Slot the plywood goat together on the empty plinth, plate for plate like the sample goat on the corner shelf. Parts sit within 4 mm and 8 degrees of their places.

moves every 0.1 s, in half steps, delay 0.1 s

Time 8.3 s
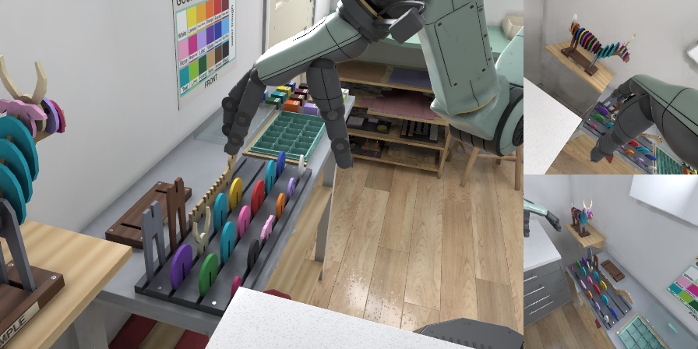C530 R508564384500600500403500525115t519487648i527625649m505626650r484626645e586567419

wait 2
Ri501500500m501500500r500488501
Ri502500500m502500500r500451492
Ri503500500m502500500r502431465
Rm502500500r503443438
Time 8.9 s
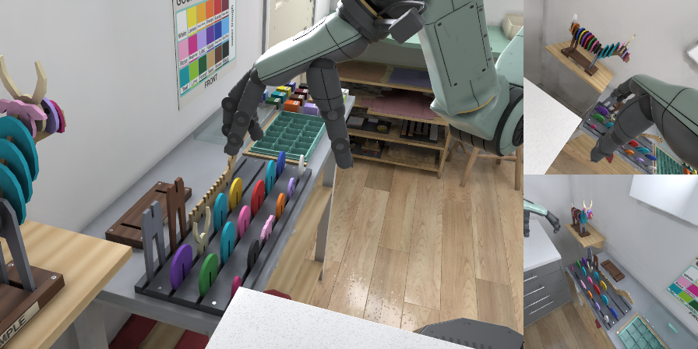C530 R508564384500600500403500525115t519487648i529625649m507626650r483589642e586567419

Rr504475446
Rr501495472
hold
hold
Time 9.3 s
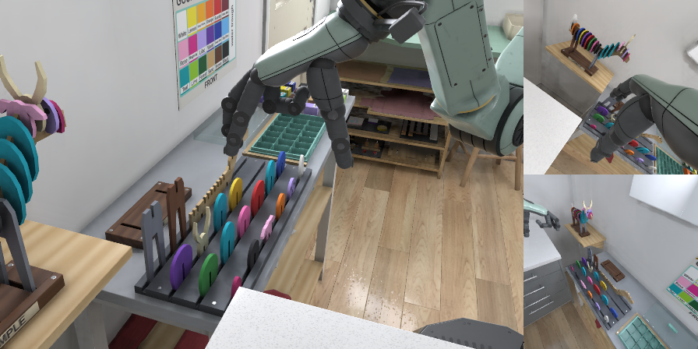C530 R508564384500600500403500525115t519487647i530625649m508626650r487548581e586567419

B505500500
B516500500
B529500499
B539500499
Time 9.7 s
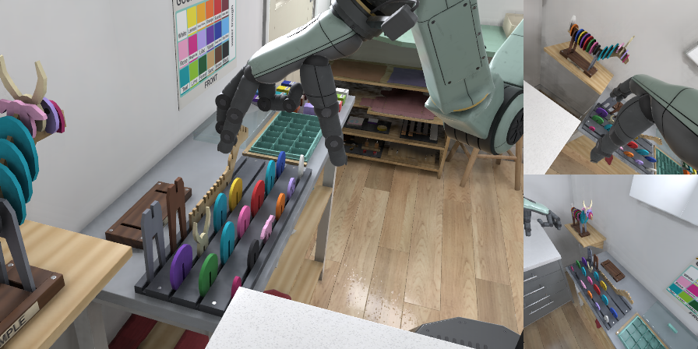C530 R504564384500600500403499525115t519487647i530625649m508626650r487548580e583567420

B541500499
B537500499
B525500500
B511500500
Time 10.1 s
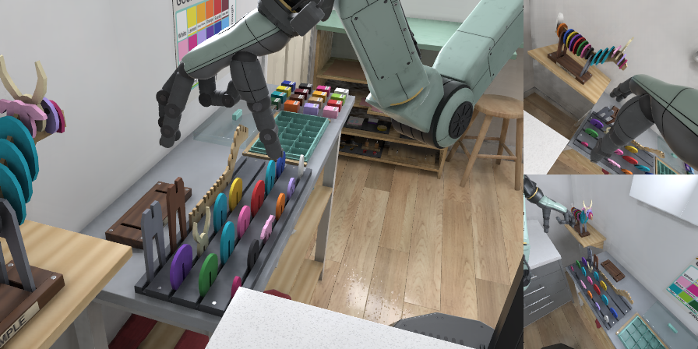C530 R486565390501600500403501526115t519487647i530625649m508626650r487548580e566567425

hold
hold
hold
hold
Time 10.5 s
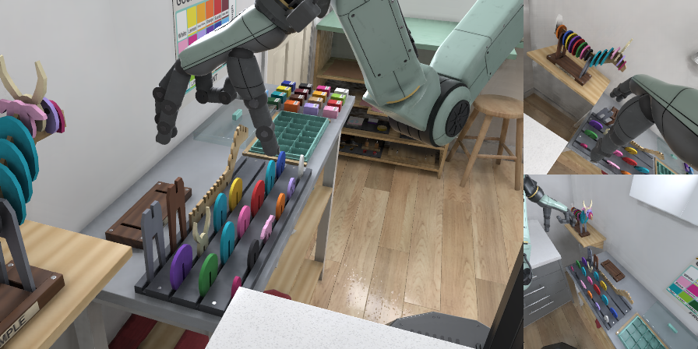C530 R486564390500600500403500526115t519487647i530625649m508626650r487548580e563567426

R490502515t500502501i500496501m500498500
R485504528503500499500t500505501i500492501m500495500
R480512544505502498500t500508501i500490500m500492500
R472520555507504499500t500510501i500490500m500490500
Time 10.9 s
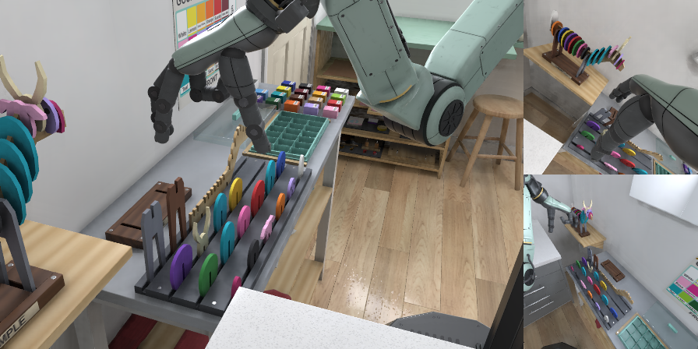C530 R483565394501600501403500526111t520490648i530618650m508622650r487548580e563567427

R466528561509504500500t500510501i500491500m500490500
R464532565510504498500t500506500i500490500m500489500
R464534565510504498500t500504498i500490500m500489500
R464536565511504501500t500503498i500490500m500489500
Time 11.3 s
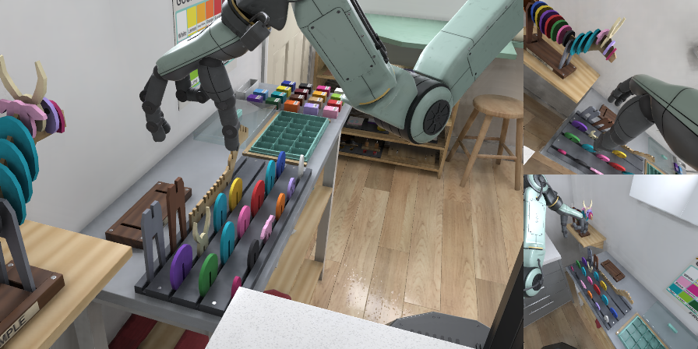C530 R476572408502600508404500529086t520502650i530605650m508608650r487548580e560570434

R465542563511504501500t500506500i500490500m500490500
R466546561510502498500t500509500i500489500m500490500
R468550558510502498500t500510500i500489500m500489500
R473554553511504501500t500511500i500489500m500489500
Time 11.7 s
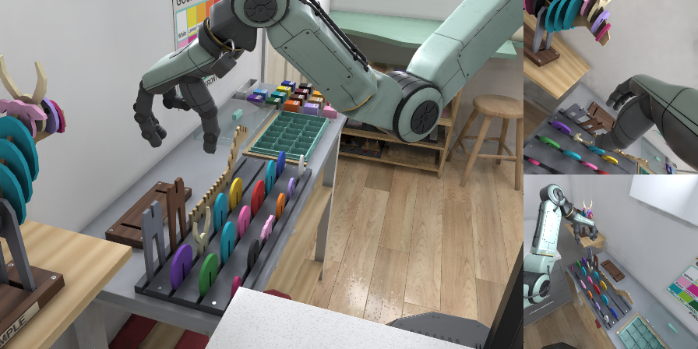C530 R468581423504599516405499531064t520510649i530591650m508595650r487548580e559573441

R476562546511504501500t500511500i500489500m500489500
R478566538509504500500t500511500i500494500m500489500
R484570528507504499500t500511500i500495500m500495500
R490572520506502501500t500511500m500495500
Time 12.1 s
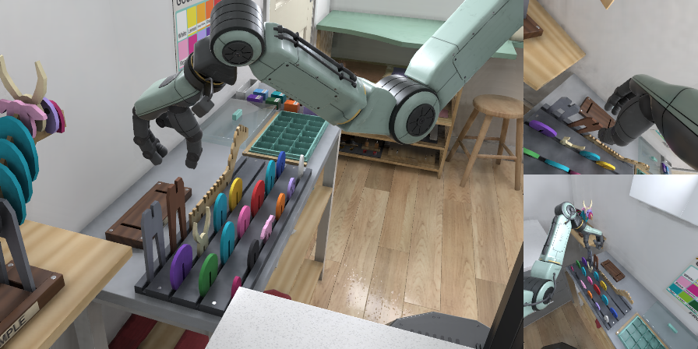C530 R463593432505597522406497533040t520521649i530580650m508582650r487548580e560576446

R495568509t500507500i500499500m500499500
R499562502502500501500t500505499i500496499m500495499r500500498
R500550500t500501500i500499500m500499500r500500499
R500534500t500503500
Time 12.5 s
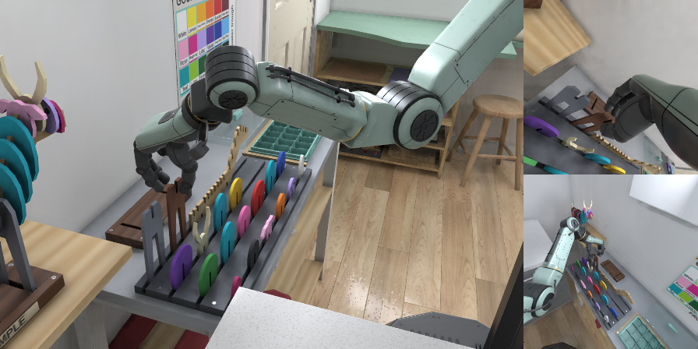C530 R462610435506596526406496534025t520532648i530576650m508576650r487548579e563579448

R502518501t500506499i500498499m500498499
Rt500501500i500501500m500501500r500500501
Rt499500500m500501500
hold
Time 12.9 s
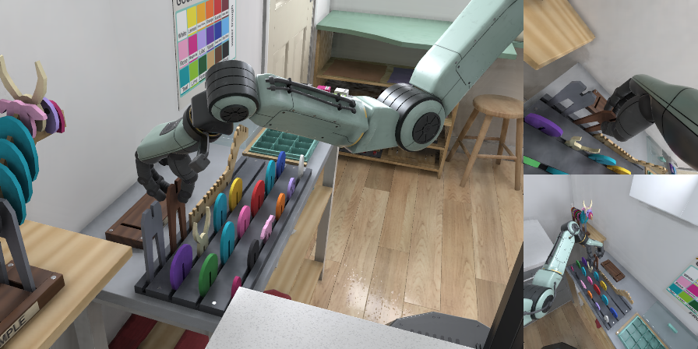C530 R462614435505597526406496534021t520536648i530576650m508576649r487548580e564580449

hold
R503500499
R507500499
hold
R502500501
hold
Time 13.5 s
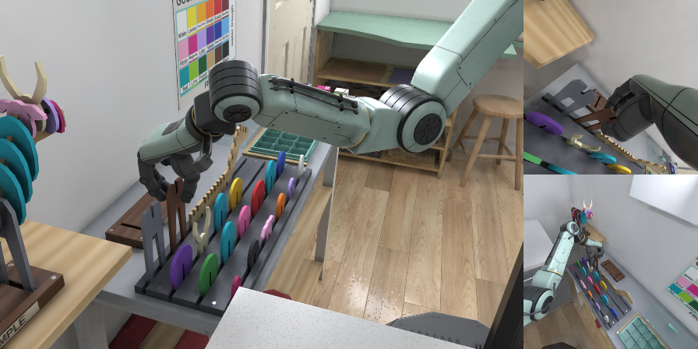C530 R463614435505597525406496534023t519535648i530577650m508577650r487548580e565581449

hold
Rt500503500i500496500m500497500
Rt500504500i500495500m500496500
Rt500504500i500495500m500496500
Rt500504500i500495500m500495500
Rt500503500i500495500m500496500
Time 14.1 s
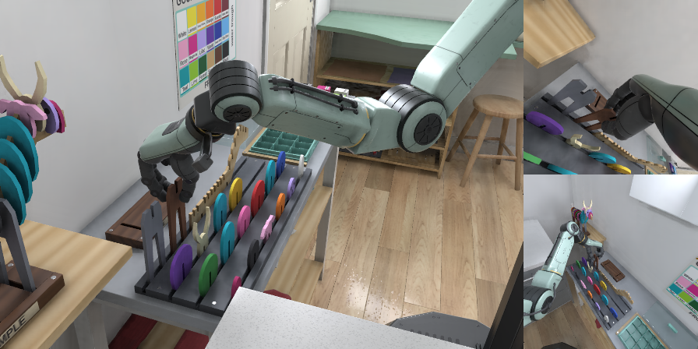C530 R463614435505597525406496534016t519538648i530573650m508574650r487548580e565581449

Rt500503500i500494500m500495500
Rt500504500i500494500m500495500
Ri500494500m500495500
Rt500504500m500495500
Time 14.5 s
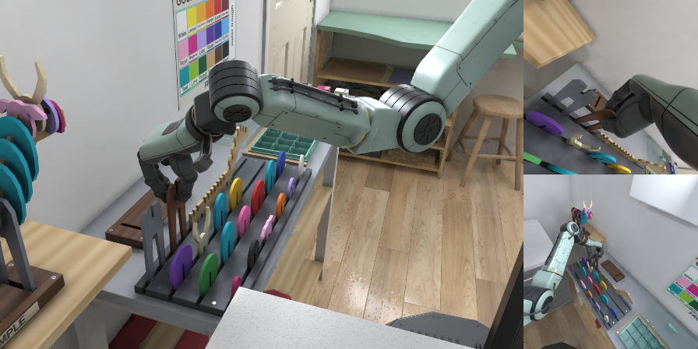C530 R463614435505597525406496534005t520542648i531566650m508568650r487548580e565581449

Rt500501500i500498499m500500499
Rt501506498i499497498m500499499r500500498
Rt501510497i499495498m500498498r500500496
R500486500t501511496i499494498m500496498
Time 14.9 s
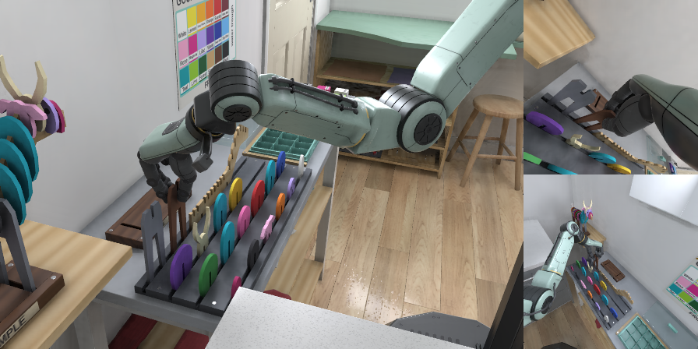C530 R463614435505597525406496534003t519543649i531564650m508566650r487548580e565581449

R500462500t501510497i499493498m500495498r500500496
R497452501500492500500r500500497
R494462504500478500500r500500497
R490478506500468500500r500500497
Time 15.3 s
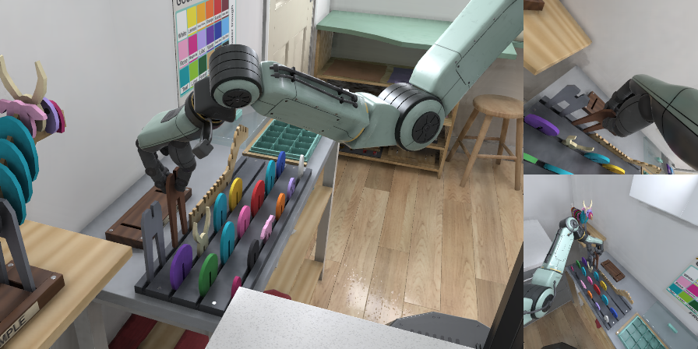C530 R462607435504597526405496532001t520544648i531563650m509566650r487548574e564580448

R488488510500466500500
R486494509500464500500r500501497
R486496506500462500500
R486498509500464500500
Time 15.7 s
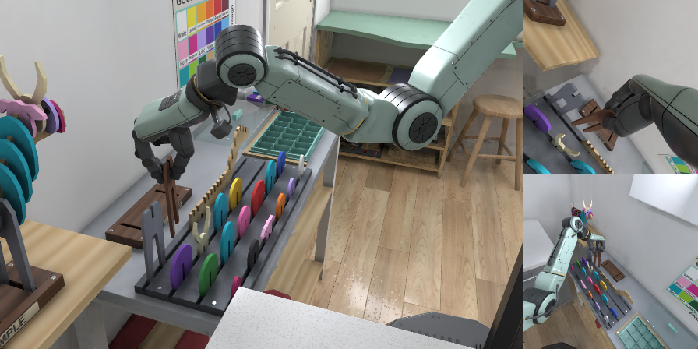C530 R459604436498596526400496506001t520544648i531563650m509566650r487549571e565582453

R486498511497464501500r500501498
R486498511497462501500
R486498511500464500500
R485500508500464500500t502510497r499502499
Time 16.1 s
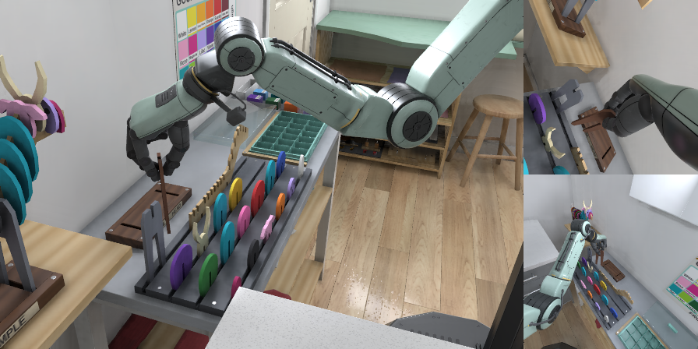C530 R456603438490596524403496477001t520544648i531563650m509566650r487550568e565584458

R485500508497464501500
R486500511498464499500
R486500511500462500500
R484500510499462502500
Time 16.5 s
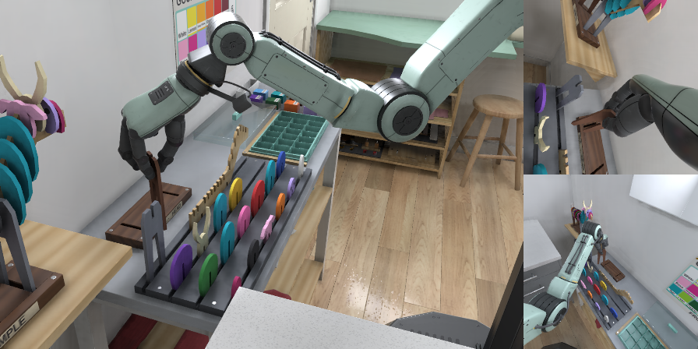C530 R452603440484596521413496450001t520544648i531563650m509565650r486552567e562583463

R486502511498464499500
R486502509498464499500
R485502508498464499500
R486504511500464500500
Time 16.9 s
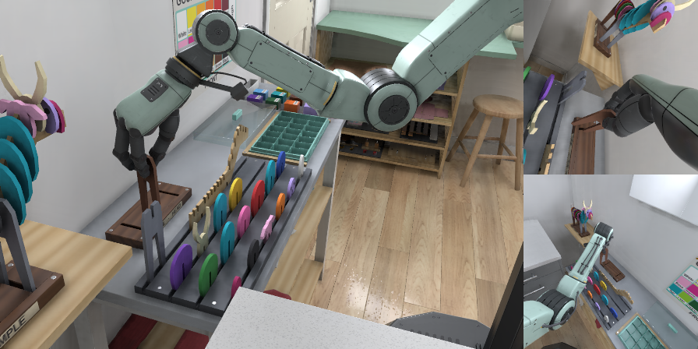C530 R449603442478596515431496427001t520544648i531563650m509565650r486552567e558579468

R486502511500462500500
R483506511498464499500
R478506513498466499500
R475514514500474500500
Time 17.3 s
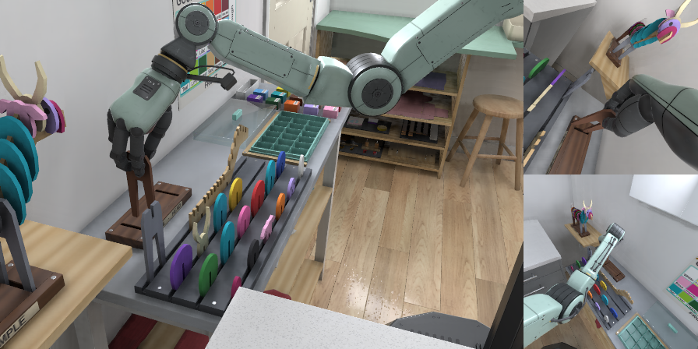C530 R445604443475596509452496412001t520544648i531563650m509565650r486552567e551573473

R475524514
R481524511
R491512504
hold
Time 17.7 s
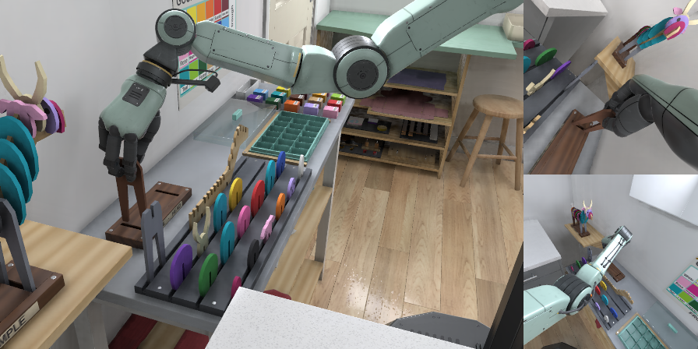C530 R440609446475597505465496406001t520544648i531563650m509565650r486552567e545566475

hold
hold
R500500500497504501500
R498500499496506500500
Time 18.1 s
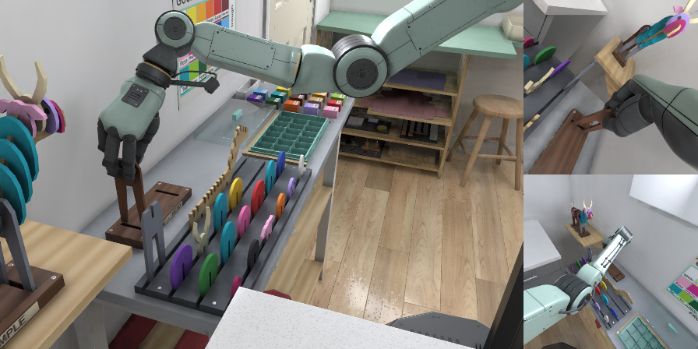C530 R439609447474597505465496406001t520544648i531563650m509565650r486552567e545566475

R500500500496504500500
R500500500
R500506500
R500514500
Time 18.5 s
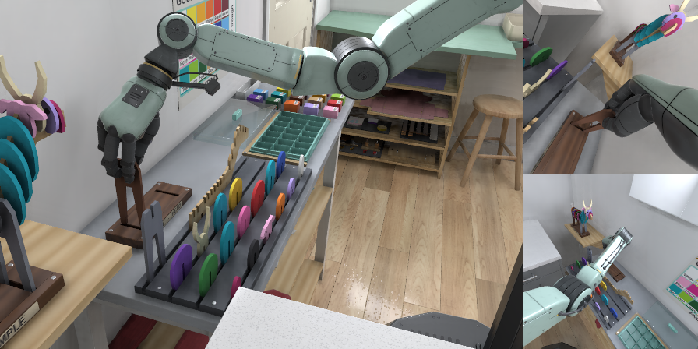C530 R439610446474597503462493408001t520544648i531563650m509565650r486552567e546567475

R500518500
R500516500
R500508500
hold
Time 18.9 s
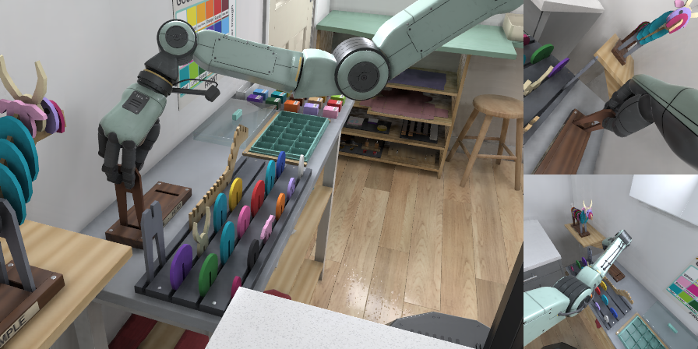C530 R439613446474597503462493408001t520544648i531563650m509565650r486552567e546568475

hold
Rt501505499i499497499m500498499
Rt500501500i500499500m500499500
Rt500499500i500501500m500501500
hold
Rt500499500i500501500m500501500
Ri500502500m500502500
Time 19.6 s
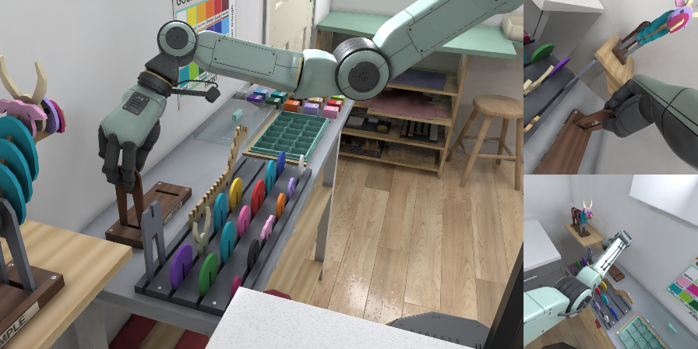C530 R439613446474597503462493408005t520542649i532565651m509567650r486552567e546568475

Rt500495500i500505500m500505500r500500501
Ri500510500m500506500r500498505
Rt500497500i499507500r500499506
Rt500500499r500499506
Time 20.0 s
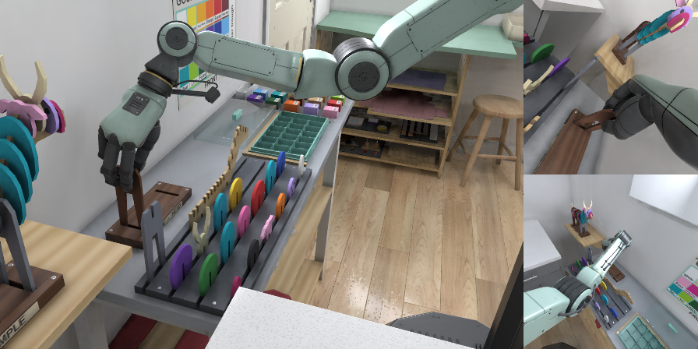C530 R439613446474597503462493408015t519538649i531572651m509572650r486551571e546568475

Rt500502500m499501500r501499506
Rr501498505
R500486500r500499504
R500462500r500499502
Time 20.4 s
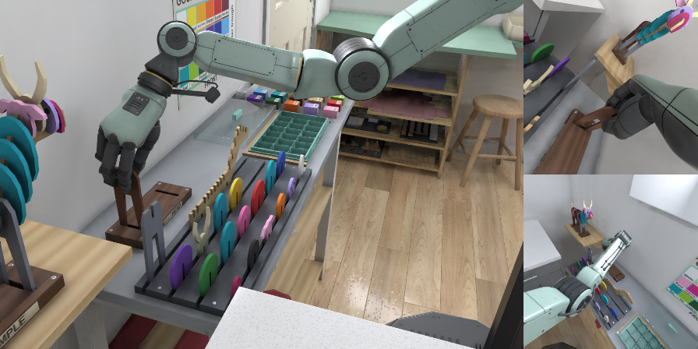C530 R439613446474597503462493408015t519539649i531574651m508574650r487549578e546568475

R501440498500506500500
R502428496501516498500
R504426493501526498500
R504434488500534500500
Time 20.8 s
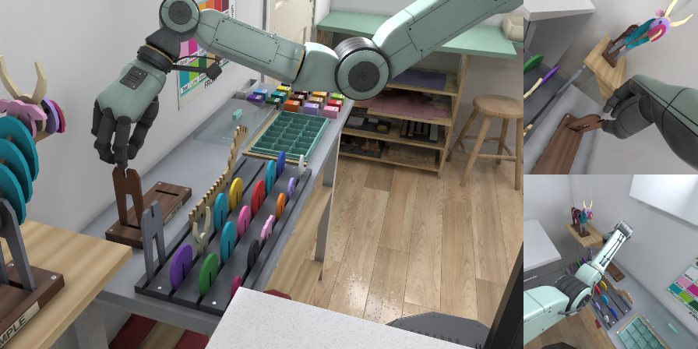C530 R439601446475597505457494410015t519539649i530574651m508574650r487548579e546567475

R506444483500536500500
R511448479501538498500
R514450473501538498500
R516454465503536499500
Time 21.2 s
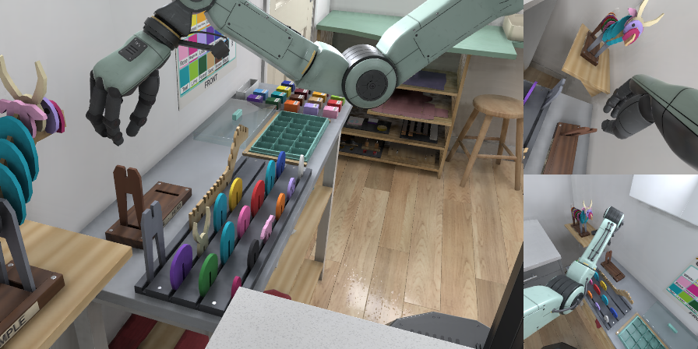C530 R441586442478597512431494428015t519539649i530574651m508574650r487548579e548569469

R519464458503536499500
R522474453502536501500
R526488450502538501500
R526502448501538498500
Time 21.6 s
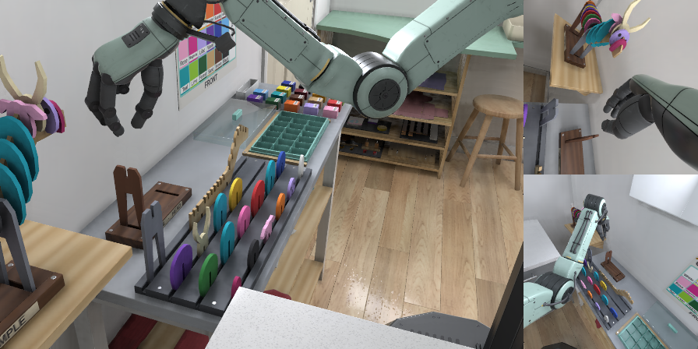C530 R446579433483597519413494450015t519539649i530574651m508574650r487548579e550570460

R524516449501536498500
R521530455503536499500
R520540461503536499500
R517544466502536501500
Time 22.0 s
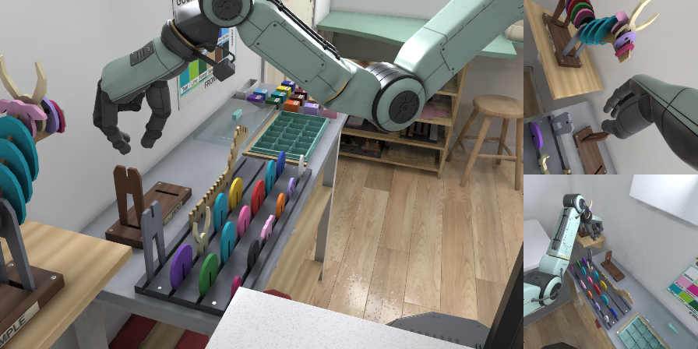C530 R452584423490597523403495478015t519539649i530574651m508574650r487548579e554572449

R512548472502536501500
R509552478501538498500
R506554483500538500500
R505556487502536501500
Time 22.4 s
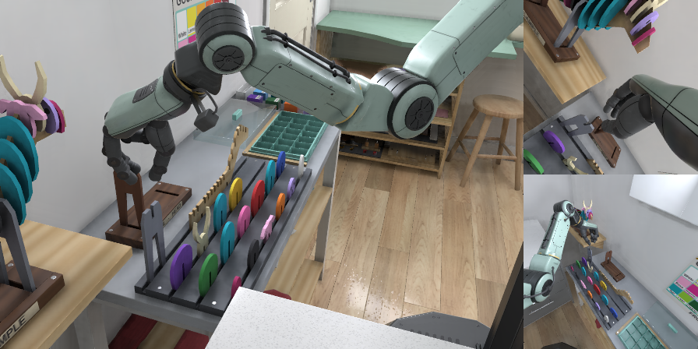C530 R454593418497597525400496503015t519539649i530574651m508574650r487548579e557572442

R505558491500534500500
R504558493500532500500
R501554498500524500500
R501546498500512500500
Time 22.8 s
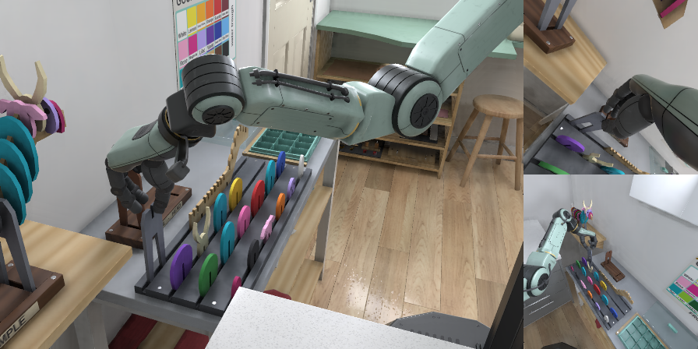C530 R456606415504597526405496530015t519539649i530574651m508574650r487548579e557569437

R501532498
R500512500
hold
hold
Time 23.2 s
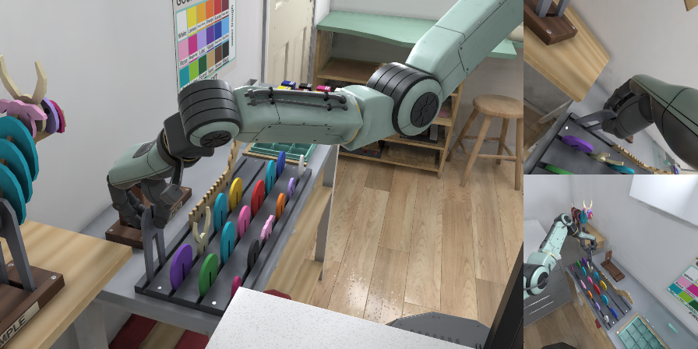C530 R456614415505597525406496535015t519539649i530574651m508574650r487548579e557568437

Rt500504500i500495499m500497500
Rt500505500i500493499m500495500
Rt500505500m500495500
R500500500t500505500i500495500m500495500
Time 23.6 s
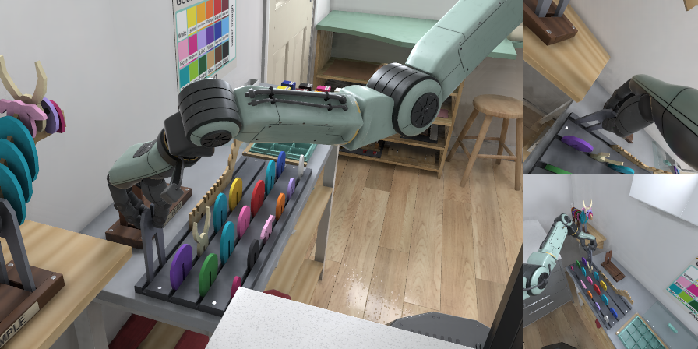C530 R456613415505597525406496535007t520543649i531568650m508570650r487548579e557568437

Rt500505500i500496500m500495500
Rt500501500i500501500m500499500
Rt501505498i499499499m500499499
Rt501510496i499497498m500497497r500500497
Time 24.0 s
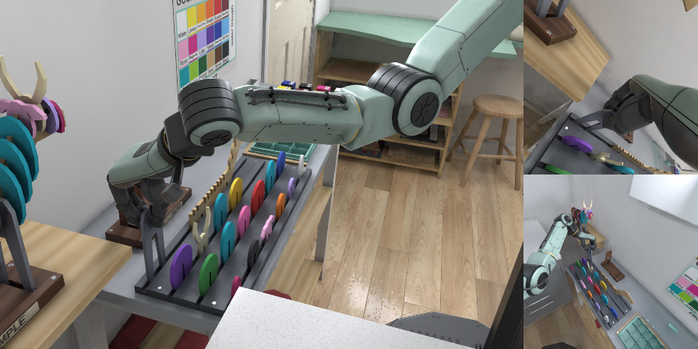C530 R456613415505597525406496535004t519544650i531567650m508567651r487548579e557568437

Rt501511496i499495498m500495497r500500496
hold
R500486500r500500497
R500462500r500500497
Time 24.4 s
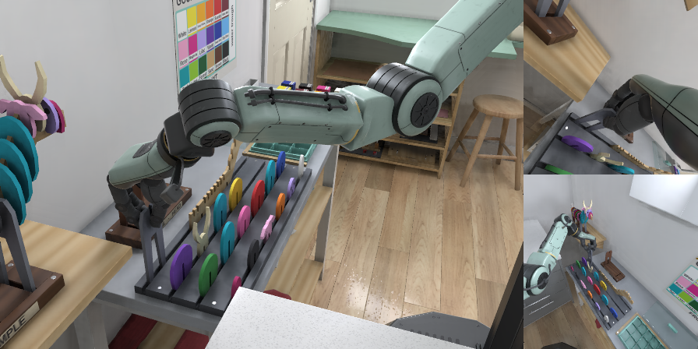C530 R456613415505597525406496535002t520546648i530567650m508567649r487548575e557568437

R501452512500492500500r500500497
R499458533500480500500r500501497
R498472548500470500500r500501497
R497484555500466500500
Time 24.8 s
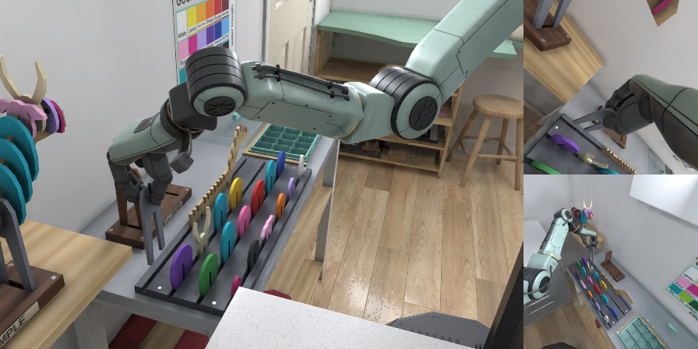C530 R455605418503597526404495528001t520546648i530567650m508567649r487549572e558570439

R498494553501464498500r500501497
R497496550500464500500
R498496548500464500500
R499498551500464500500r500502499
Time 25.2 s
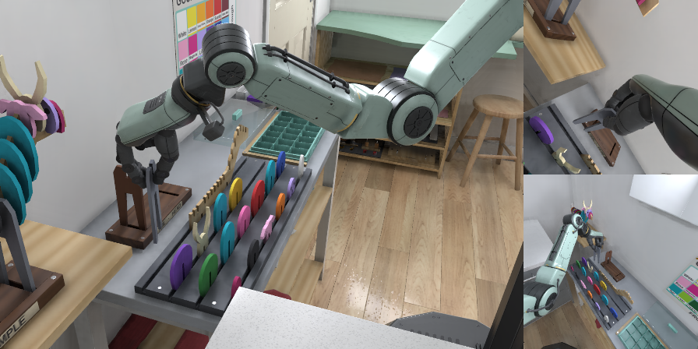C530 R454602431495597526400495497001t520546648i530567650m508567649r487550568e561578450

R498498553500464500500
R498498553500464500500
R497498550500462500500
R497500550498464499500
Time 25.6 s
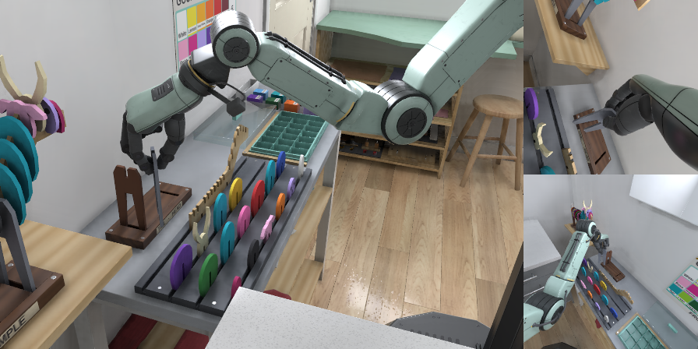C530 R454602442487596524405495468001t520546648i530567650m508567649r487552567e564583460

R499500551498464499500
R498500553500464500500
R498500553500464500500
R497502550499464497500
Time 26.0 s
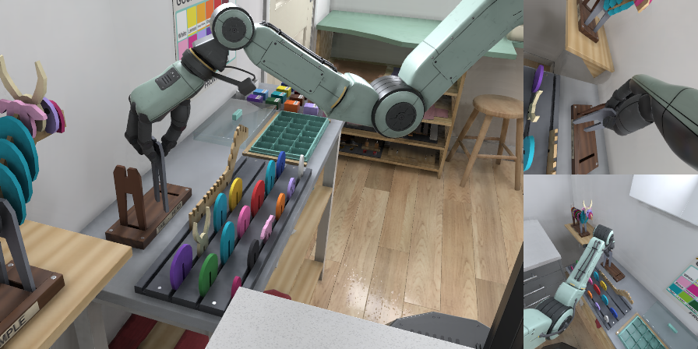C530 R453602452482596520416495446001t520546648i530567650m508567649r487552567e563584470

R496502552499464497500
R496502552500462500500
R498504553500462500500
R498504553498464499500
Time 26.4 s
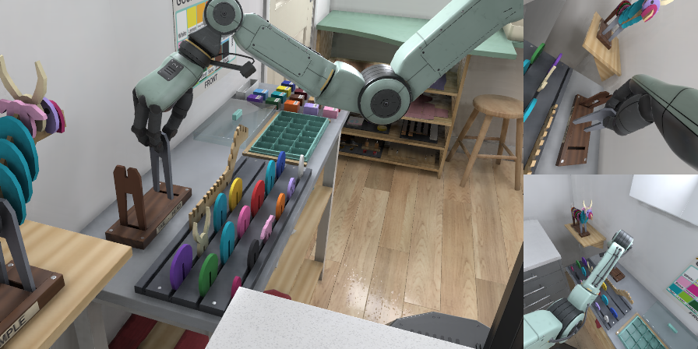C530 R452602463477596514435496424001t520546648i530567650m508567649r487552567e560581479

R496504552498464499500
R495510554501464498500
R495518545500474500500
R498532526500488500500
